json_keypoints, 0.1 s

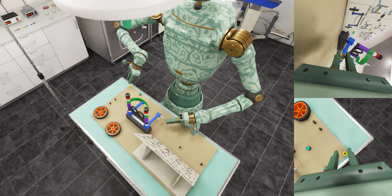R 354 -274 79, 40 -23 -88, -50 -87 0, 28. L 423 140 65, 68 -70 -22, 30 0 95, 16. Base. Camera 878 424 958, -44 -44 -78, -69 73 -2
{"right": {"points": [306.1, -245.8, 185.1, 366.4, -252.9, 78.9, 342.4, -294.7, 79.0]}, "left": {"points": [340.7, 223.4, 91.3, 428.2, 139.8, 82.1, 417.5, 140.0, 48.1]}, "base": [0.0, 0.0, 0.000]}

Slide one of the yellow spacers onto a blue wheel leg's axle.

{"right": {"points": [306.1, -245.8, 185.0, 366.5, -252.9, 78.8, 342.5, -294.7, 78.9]}, "left": {"points": [341.1, 219.4, 91.1, 426.2, 135.8, 74.4, 420.2, 135.9, 55.4]}, "base": [0.1, 0.0, 0.000]}
